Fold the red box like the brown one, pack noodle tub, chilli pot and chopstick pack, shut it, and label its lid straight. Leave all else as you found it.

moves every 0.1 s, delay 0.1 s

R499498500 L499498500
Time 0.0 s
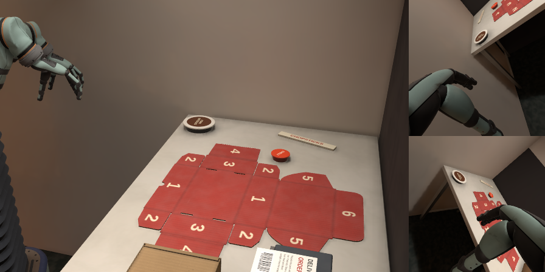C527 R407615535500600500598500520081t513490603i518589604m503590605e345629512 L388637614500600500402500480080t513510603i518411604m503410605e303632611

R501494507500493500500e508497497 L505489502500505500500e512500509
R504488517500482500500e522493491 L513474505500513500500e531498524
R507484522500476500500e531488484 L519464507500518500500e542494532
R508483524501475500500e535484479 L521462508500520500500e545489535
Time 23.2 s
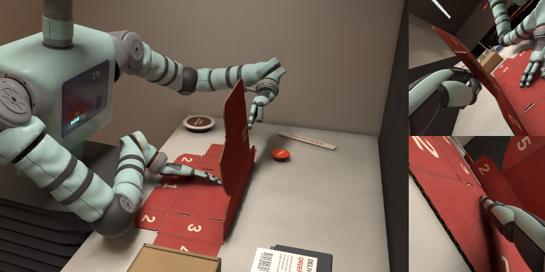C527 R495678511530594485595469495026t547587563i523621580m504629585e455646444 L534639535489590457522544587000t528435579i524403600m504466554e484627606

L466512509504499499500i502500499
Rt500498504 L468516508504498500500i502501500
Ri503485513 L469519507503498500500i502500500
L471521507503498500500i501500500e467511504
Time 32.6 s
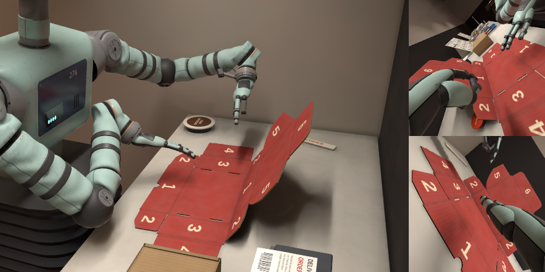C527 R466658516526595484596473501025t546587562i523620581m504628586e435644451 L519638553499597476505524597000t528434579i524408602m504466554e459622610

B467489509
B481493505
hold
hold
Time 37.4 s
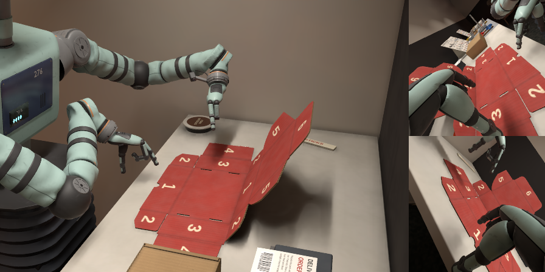C527 R465659518521597491598479508043t513500602i513575601m505536563e439630446 L512645541499598482499518598051t513505604i513420605m505464562e453626603

R521500503506494505500i500498495e522469487 L509518455505496499500t500492494i500505494
R517503502505494505500t499503498i500498499 L508518455505496499500i500502494
R515504501504494505500t501510500i501489497m500500498 L508517455506496499500t496502492i500501497
R515506501504495504500t500502498i500499500m500500499 L509517455506495500500i500501498
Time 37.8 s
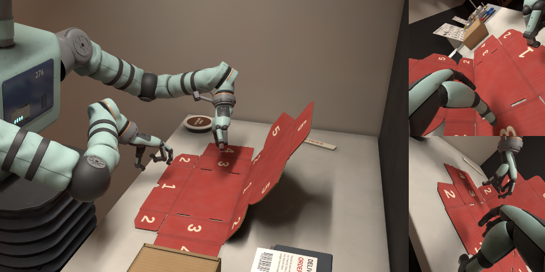C527 R474661519514599499598486515034t513507598i513570596m505537562e446621440 L516654522500600491493509599034t514492604i513427596m505464562e461631591

R509509501t500506499i500496500m500500499 L509518455505495500500t499501494i500503500
R502512499t499496497i499505499m500500501 L509519458505496499500t500495502i501510499m500500498e512510462
R499514499t500496498i500504499 L505519474t500501498i500499500m500500501
R498513500 L500519491m500500501
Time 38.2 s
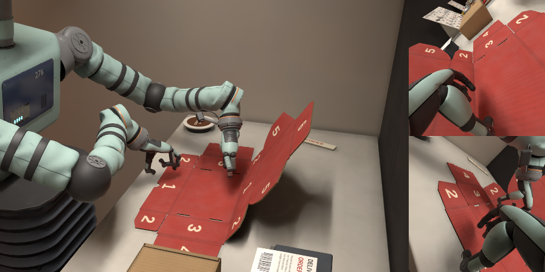C527 R477667519512599502598488517034t512507595i513571595m505536562e445622439 L520663506500600497488503599031t513492598i513432595m505464561e466635577

R498507500i500502500 L498520499
R498502500 L499517500i500498500
L499511500
hold
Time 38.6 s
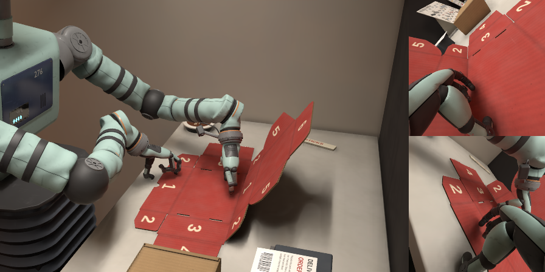C527 R476668519512599502598488517035t512507594i513573595m505537562e445622440 L520668506501600498488503599036t512494593i513427595m505464562e464637575

Rt502497501 L500509499
Rt502497502 Lt501501502
R501501499t502497502
R505501497t502496502 Lt501501503
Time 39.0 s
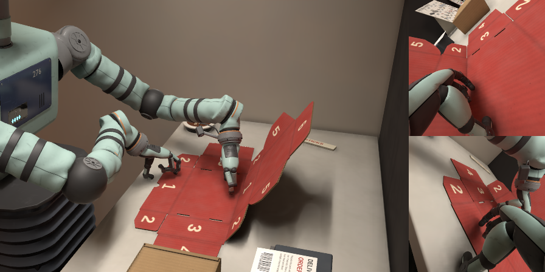C527 R476668519512599502598488517035t512507594i513573595m505537562e445622439 L520668506501600498488502599036t512494593i513427595m505464562e464637575

R509502496 Li500500501
R511502495
R511503495e503495496 Lt501501503
R508503496 Li500500501
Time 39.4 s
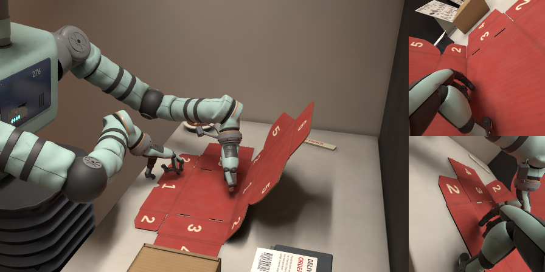C527 R480668518511599502598488517039t515504595i513573595m505537562e446620438 L520668506501600498488502599036t512494593i513427595m505464562e464637575

R504502498501499498500t498501501 Lt501501503
R502500498501499494500t497501501 Lt501501504
R501497498502500489500
R500495498503501485500t497501501
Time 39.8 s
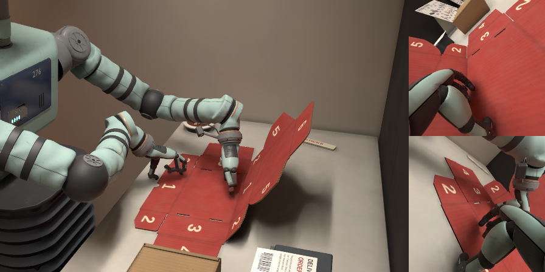C527 R480667517517599503597483518038t514504595i513573595m505537562e445621437 L520668505501600498488502599036t512495594i513428595m505464562e465637575

R499492498503500482500t497501500 Li500499501
R499489499504500483500 Lt501500504i500498501
R500487499503500486500e499501497
R505484498502500491500t499503499e503495498 Lt502500504
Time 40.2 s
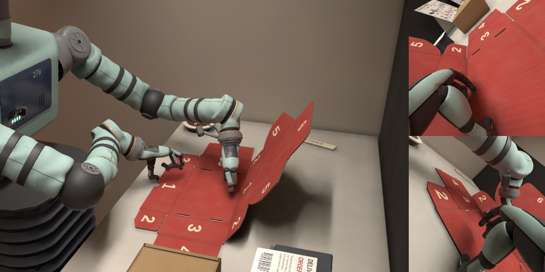C527 R480663517542590508589457516039t513503596i513573595m505537562e444624435 L520668505501600499488501599036t512495595i513428596m505464562e465637575

R510481497e505491497
R514479497t498505498e506488496 Lt502501503i500498500
R515482497t499503499e506487497
R516484496t501500500e506487496
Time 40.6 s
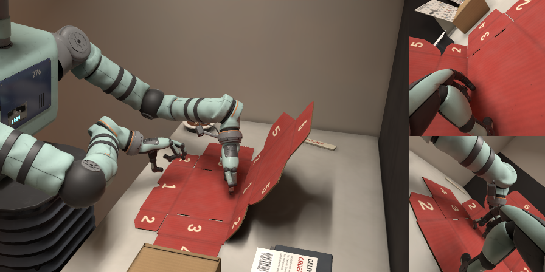C527 R486655516545589509588455516036t512507594i513573595m505537562e446619434 L520668505501600499488501599037t513495595i513426596m505464562e465637575

R518487496e506487496
R520490495e505487496
R520494495e505488496
R520496495 Li500500499
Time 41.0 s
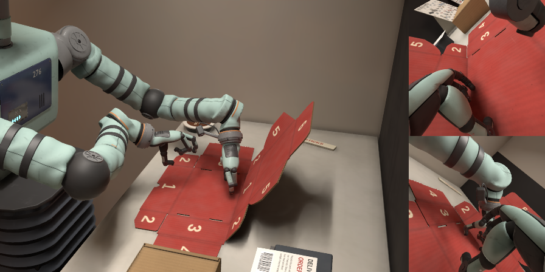C527 R494651514545589509588455516036t513506595i513573595m505537562e449613432 L520668505501600499488501599037t513495595i513426596m505464562e465637575

R519497495
R513498497
Lt502500502
Li500501500
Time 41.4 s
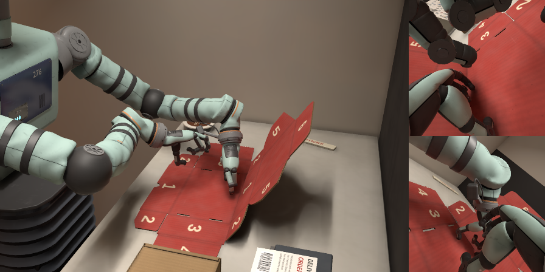C527 R499650512545589509588455516036t513506595i513573595m505537562e449611431 L520668505501600499488501599037t513495594i513426595m505464562e465637575

hold
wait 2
R501500500
R502500500
Li500500501
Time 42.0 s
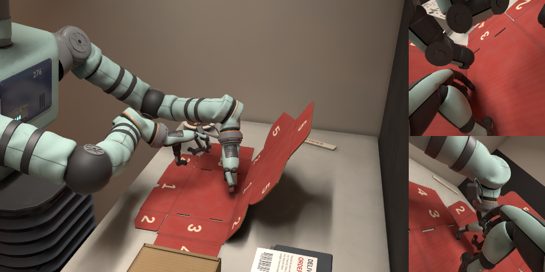C527 R500650512545589509588454516036t513506595i513573595m505537562e449611431 L520668505501600499488501599037t513495594i513427595m505464562e465637575

hold
hold
R482505505499504505500
R464511511498507509500e493520517 Lt501499503
R461514512498506510500e491521518
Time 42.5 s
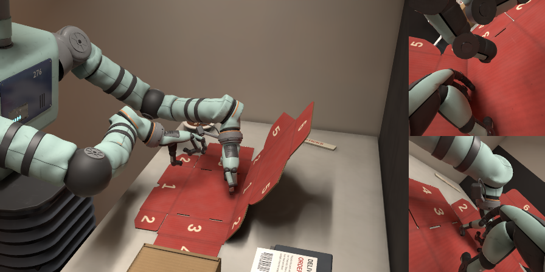C527 R491653515539592505591461512036t513506595i513573595m505537562e448616435 L520668505501600499488501599037t513495594i513427596m505464562e465637575

R465516510499504509500e490521515
R471520508499502508500
R477522506499500507500 Li500501500
R489520502499500505500
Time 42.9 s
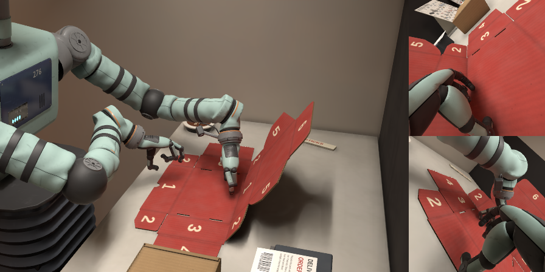C527 R477663519527596503596473509036t513506595i513573595m505537562e444625440 L520668506501600499488502599037t513494594i512427596m505464562e465637575

R499518500
R503512499
R504507499
R506504498e503495499
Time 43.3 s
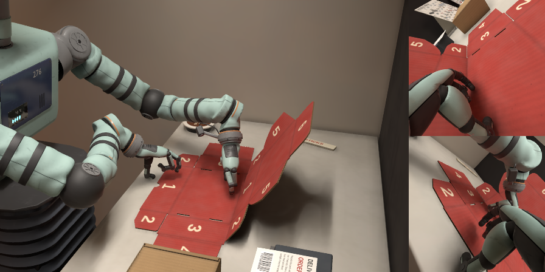C527 R478667519525597502596474509036t513507594i513573595m505537562e443626441 L520668506501600499488501599036t512494594i512427595m505464562e465637575

R510503497t500499501 Lt502499503
R512503496500500498500
R511502496501500495500t500498501
R507501497501500492500 Li501501500
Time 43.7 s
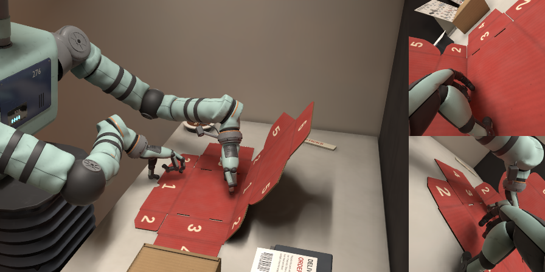C527 R481667518529596503595470509037t514505594i513573595m505537562e444624440 L520668506501600499488501599036t512494594i512427595m505464562e465637575

R504501498501500490500t499499502 Lt503498503
R504502499501500492500
hold
hold
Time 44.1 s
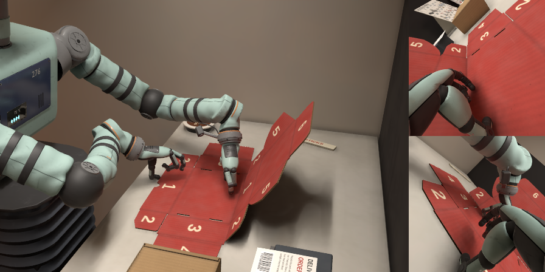C527 R481666518536593504593463508038t513504594i513573595m505537562e443625440 L520668506501600499488501599036t512494594i513427595m505464562e465637575

R504503498500500496500t498502501
R504501498501500493500
R504500498501500492500
R504498498501500492500 Lt504499503
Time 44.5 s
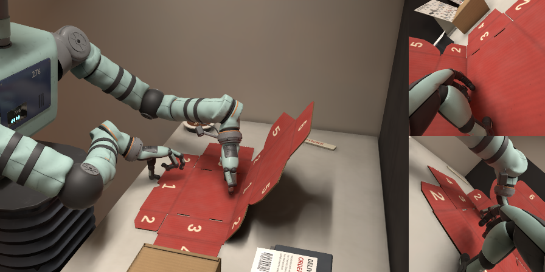C527 R481665518543590505590456508039t514503595i513573595m505537562e443626439 L520668506501600499488501599036t512494594i513427595m505464562e465637575

R504497498500500492500t497504501e501499500 Li500500501
R504495498500500494500e501497500 L500510500
R504494498500500496500t496506499e501497499
R505492498t496507499 Lt504499503
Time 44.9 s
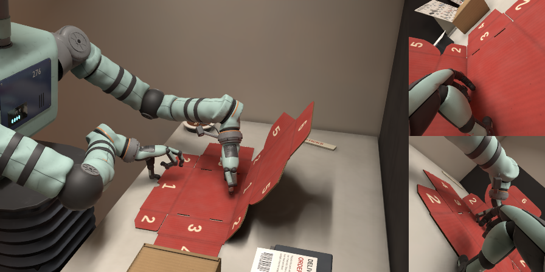C527 R481663518549587505587451508041t514502596i513573595m505537562e442626439 L520668506501600499488502599036t512494594i513427596m505464562e465637575

R506491498t496508498 Li499500500
R507490498t496509498
R508490498t496509497
R508490497t497509497 Lt505499503
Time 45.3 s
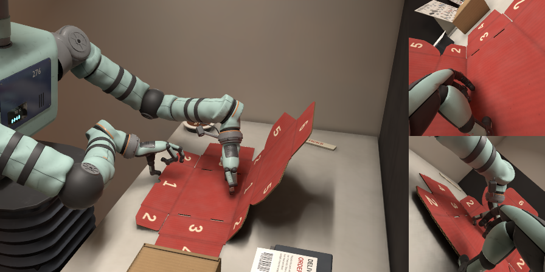C527 R482659517549587505587451508040t513503596i513573595m505537562e443625439 L520668506501600499488502599036t511493594i512427596m505464562e465637575

R507493497t497509497 Lt506500502
Rt497509497 Lt507500502
Li501500500
hold
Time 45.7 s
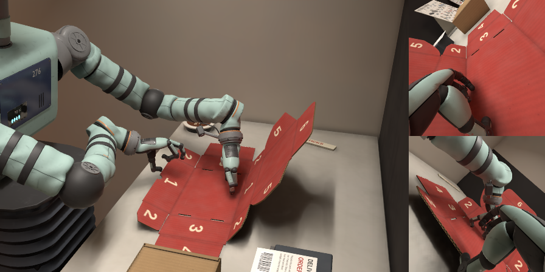C527 R482658517549587505587451508037t514505594i513573595m505537562e443624439 L520668506501600498488502599035t511493594i512427595m505464562e465637575

Rt497508498 Lt508500502
Lt508500503
R507498498 Li501501501
R513491497500499500500 Lt509501503
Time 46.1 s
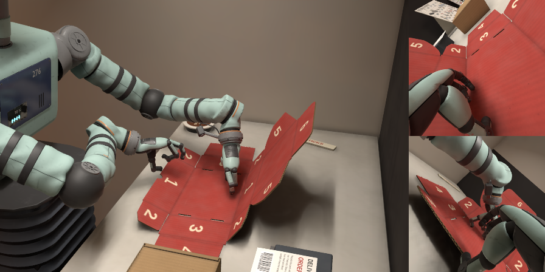C527 R483657517549587505587451508037t514505593i513573595m505537562e444624438 L520668506501600498488502599035t511493594i512426595m505464562e465637575

R519484495500498501500t497508499e511480492
R523483494500497502500e513475490
R527486492499496502500t497506500e512475489 Lt510501502i501501500
R529491491499496501500e509477489
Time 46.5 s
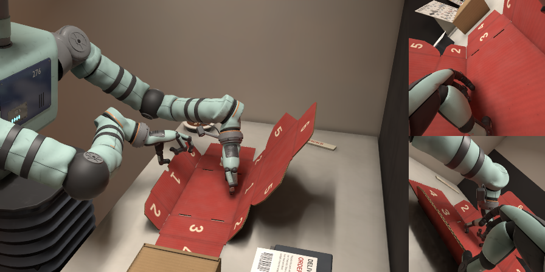C527 R492650515545589506588455513033t513509592i513573595m505537562e448615435 L520668506501600498488502599035t512493594i513427595m505464562e465637575

R528495491500496500500t498504502e507481489
R522500489500498502500t498503502e504487491
R516506486500501504500t499502502e502493492
R511507481499503506500t499500501 Lt509501503
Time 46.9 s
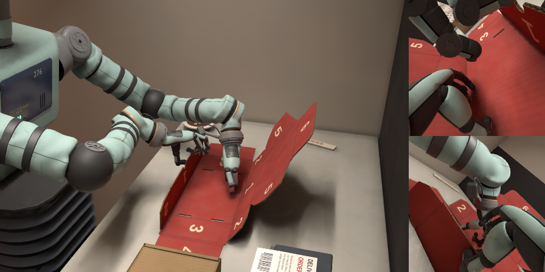C527 R500651510541591507590458514033t513509594i513573595m505537562e450609431 L521668506501600498488502599036t512494594i514427595m505464562e465637575

R507506477499505507500t499500501
R505505474499506507500t498500500 Li500501501
R505504473499506507500t498500500 Li499502501
R506504473499507507500
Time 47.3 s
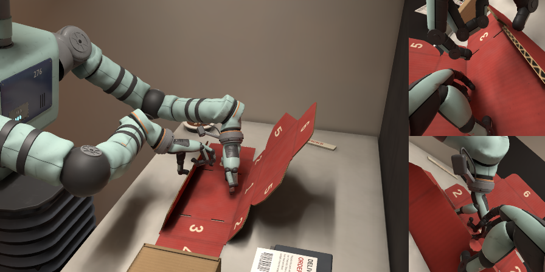C527 R501654500531595503595469507036t514506595i513573595m505537562e449609425 L520668506501600498488502599036t512493594i513427595m505464562e465637575

R508506474499508507500e499496490
R511510478500509507500t497502500
R513511483500510505500
R509508490499506503500
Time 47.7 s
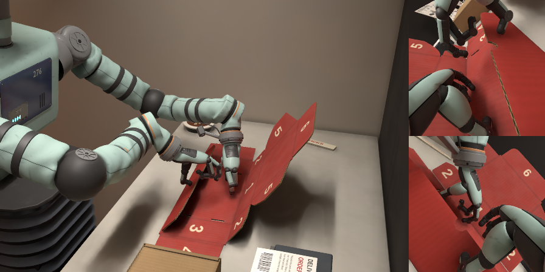C527 R505658491521598499597479493037t515505595i513573595m505537562e448609423 L520668505501600498489502599036t512494594i513427596m505464562e465637575

R503502495499501501500
R493495501500493499500 Li500501500
R482489506500485499500 Lt508502502
R475490509500483499500
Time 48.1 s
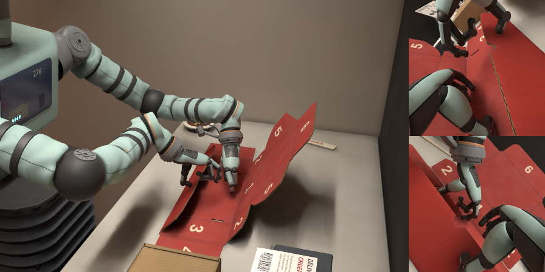C527 R501656492520598501598480503036t513506595i513573595m505537562e448608420 L520668505501600498488502599036t514494594i512427595m505464562e465637575

R472493510500484499500e499494488 Lt506501502
R470493510500490500500e500496494
R469491508e500500499
R471482504t501499500e501496499 Lt505500502
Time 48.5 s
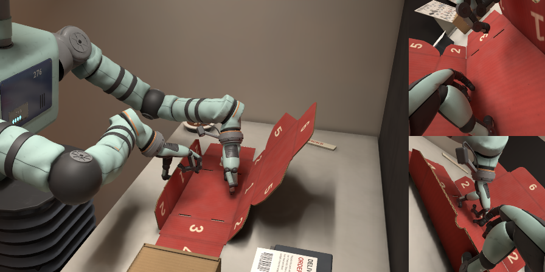C527 R486652497521598504596479517035t512507595i513573595m505537562e448607417 L520668505501600498488502599036t514494594i512427595m505464562e465637575

R476475501
R487482500
Lt504500503
hold
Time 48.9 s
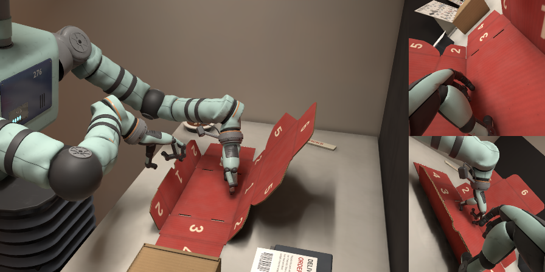C527 R482646497521598504596479517036t513506595i513573595m505537562e448605416 L520668505501600498488502599036t514494594i512427595m505464562e465637575

R500499500 Li501500501
L498508500
L498500500t504500503
R503499501500499501500 L498490500t503500502
R515496507499493504500 L498475500
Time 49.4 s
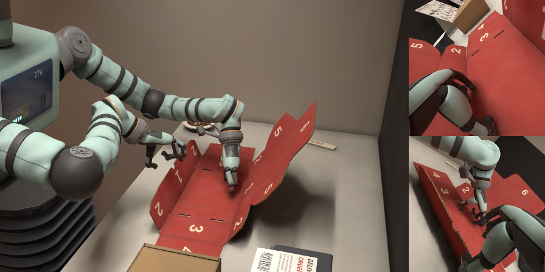C527 R483646498519598504596481520036t513506595i513573595m505537562e448604417 L520665506500600498488502599036t517494596i513427596m505464562e465636576

R528492513497487506500 L498462500t498500499i500500499
R531492516497485507500 L498459500t496500499
R530496517498484507500 L498462503e510484504
R528502517499481505500 L496479520498500500500e497494514
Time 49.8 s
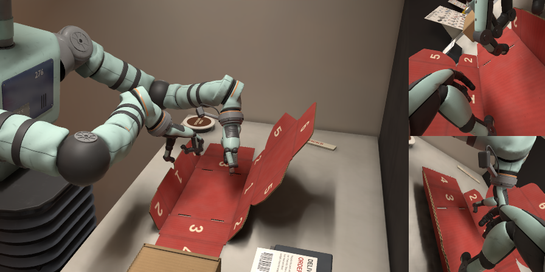C527 R495644504508600502592492539036t513506595i513573595m505537562e451598421 L520650506501600497488503599036t514494595i513427595m505464562e470629579

R525508516500478502500 L494497538496500500500e483503527
R518515513501479500500 L493504546495500500500e476506530
R510522509501482499500 L493506547495500499500
R502529505501486499500 L493506547495500499500
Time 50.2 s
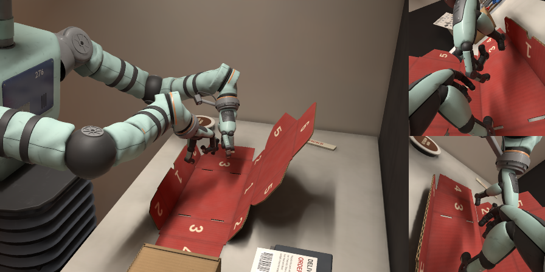C527 R504651510505600504576494565036t513506595i513573595m505537562e452601427 L518651525502599490488510599036t513494595i513427595m505464562e460631592

R497533501501490500500 L492506546496500500500
R494528500501494500500 L493505546496500500500
R492521501500497499500 L493505546495500500500e478502517
R488514502 L493506546495500500500e479502514
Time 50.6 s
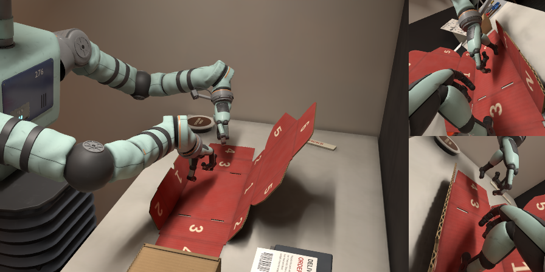C527 R502664511505600505568494573036t513506595i513573595m505537562e450609428 L516653546502598482488518598036t513494595i513427595m505464562e449631603

R484508503500499500500 L493506546496500499500e481500513
R485503503 L492505546496500499500e484498512
R487501502 L493505543496500500500
R486500503 L496503526498500500500
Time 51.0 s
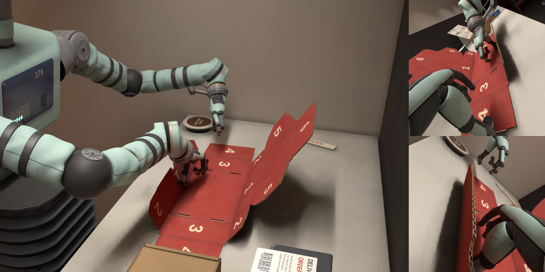C527 R496667513505600505567494574036t512506595i513573595m505537562e449611427 L513657568504596474488526596036t513494595i513427595m505464562e441630609

R484499506 L498500507
R483499507
R483499507t501499500
R483499507
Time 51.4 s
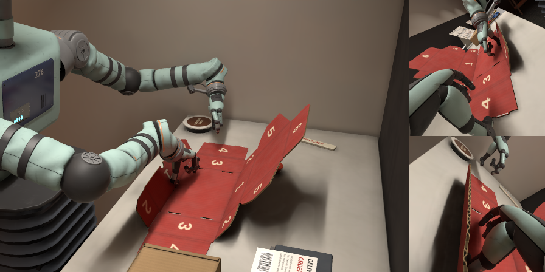C527 R490667516505600505567494574036t512506595i513573595m505537562e448613427 L513657568504597474488526596036t513494595i513427595m505464562e440630610

R483499508
R483498508
R484498507
R486499504
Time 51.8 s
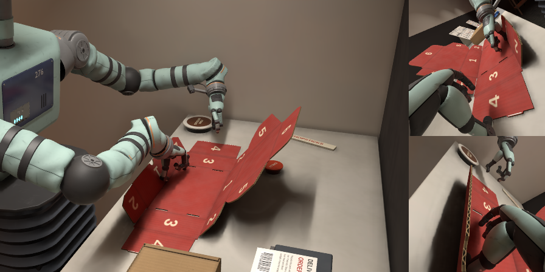C527 R483667519505600505567494574036t512506595i513573595m505537562e447615428 L513657569503597474488526596036t513494595i513427595m505464562e440630610

R491498501
R500495496t501499500e502494498
R509493490
R513493486
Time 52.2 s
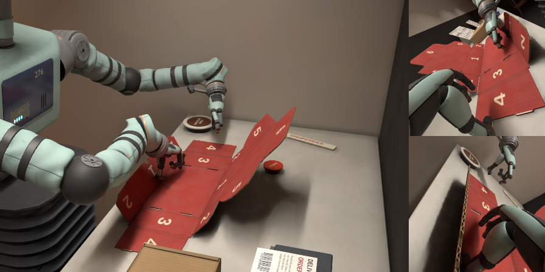C527 R484665517504600505567494574037t513505595i513573595m505537562e448614427 L513657569503597474488526596036t513494595i513427595m505464562e440630610

R515493484500498501500
R516494481499497501500t499500500
R517496479499497501500
R518496476499496501500
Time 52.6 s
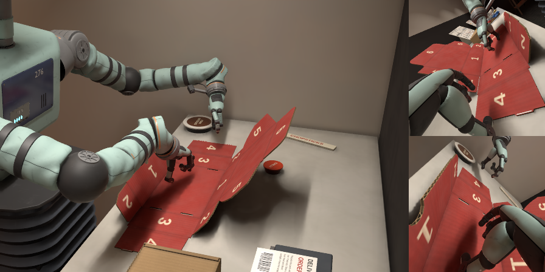C527 R490664510503600504565495576037t513505595i513573595m505537562e448609422 L513657568503597474488526596036t513494595i513427595m505464562e440630610

R519497473499496500500
R519497471499496500500
R519497471499497501500
R511498481
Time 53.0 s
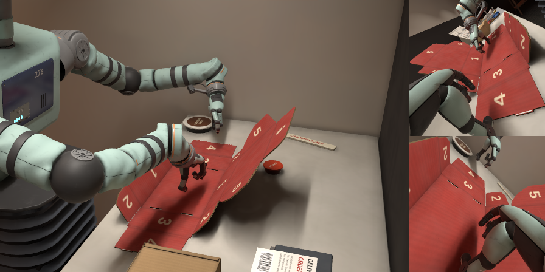C527 R499663497501600502560497580037t512505595i513573595m505537562e448605415 L513657568503597474488526596036t513494595i513427595m505464562e440630610

hold
R499499500
hold
R498499499 L500500499
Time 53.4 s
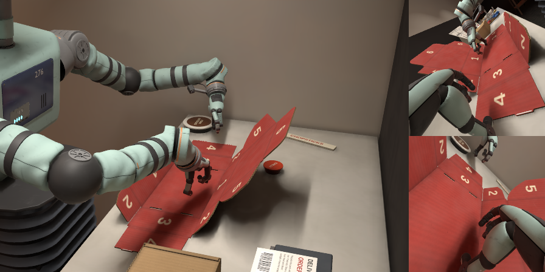C527 R500663496501600502560498580037t512505595i513573595m505537562e448605415 L513657569503597474488526596036t513494595i513427595m505464562e440630610

R496501495500502500500 L504506494500503500500
R495504493499504499500 L508513490500505500500
R497509495 L506515492
R498512498500501500500 L501514497
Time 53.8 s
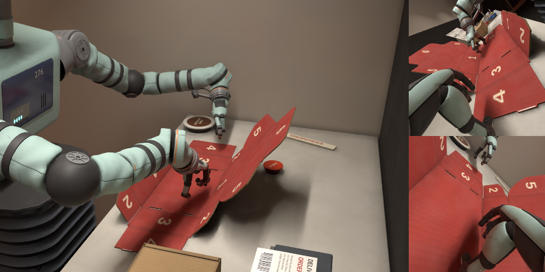C527 R499667494502600501563498578037t512505595i513573595m505537562e447606413 L516663566502597474492526596036t513494595i513427595m505464562e444632606

R498512500 L498513499
R498511500 L498511499
R499510499 L499507499
Rt502500501
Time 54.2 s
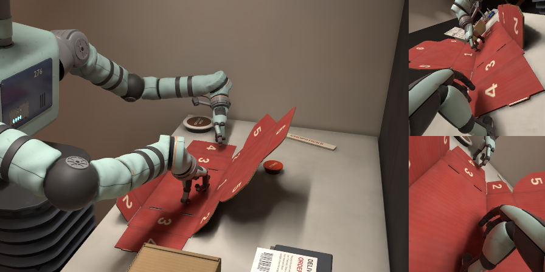C527 R499668494502600501563498577037t511506593i513574595m505537562e446608414 L515667566503597474492526596035t512494594i513427595m505464562e444634604

Rt502500502
Rt503500502 Lt501501500
Ri500499501 L500502498
R500509500t503500503 L499502494t500502501
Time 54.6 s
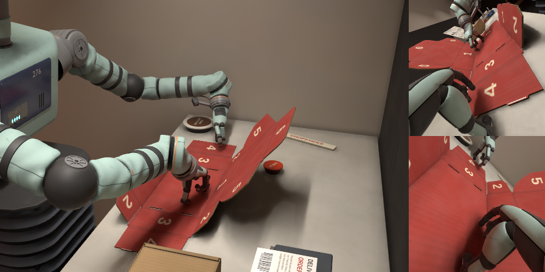C527 R499668494502600501563498577037t511506593i513574595m505537562e446608415 L515667566503597475492525596035t513494594i513427595m505464562e444634604

R500510500 L498503490499501500500
L497503489497501500500
Rt504500503 L497503490495500500500t501502502
L498502493492500500500
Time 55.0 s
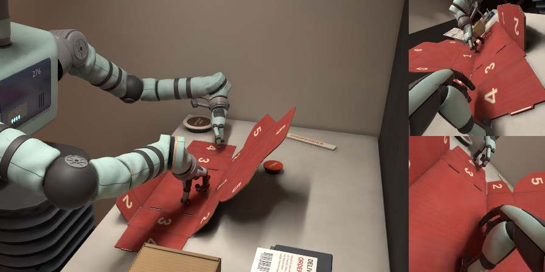C527 R499668494502600500563499578037t511505594i513573595m505537562e446608415 L514666562503596471493529595038t510496594i513427595m505464562e443635603

L498503495490500500500t503500502
Rt505501504i500500501 L499504495492500500500t504499502
L499505495495500500500t505498502
L499504495494500500500t506498502
